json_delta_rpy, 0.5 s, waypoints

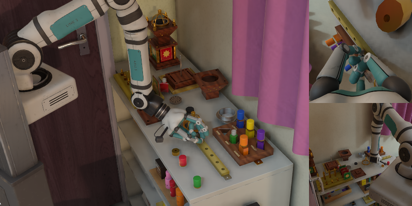R 452 -379 28, 30 -77 -56, 82 50 -26, 13, tips 0 -10 144, -22 7 87, -9 -14 111, -8 14 147, -39 -13 146. Base. Camera -594 -1286 1115, 57 61 -55, 69 -72 -8

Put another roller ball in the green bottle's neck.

{"arm": {"position": {"x": 3.6, "y": -4.5, "z": 27.5}, "grip": 0.06, "thumb": {"thumb_x": 0.0, "thumb_y": 3.0, "thumb_z": -1.9}, "index": {"index_x": 1.4, "index_y": -0.8, "index_z": 6.2}, "middle": {"middle_x": -2.1, "middle_y": -2.3, "middle_z": -6.6}, "ring": {"ring_x": 2.7, "ring_y": -5.3, "ring_z": -2.6}, "little": {"little_x": 0.1, "little_y": 0.0, "little_z": -0.1}}}
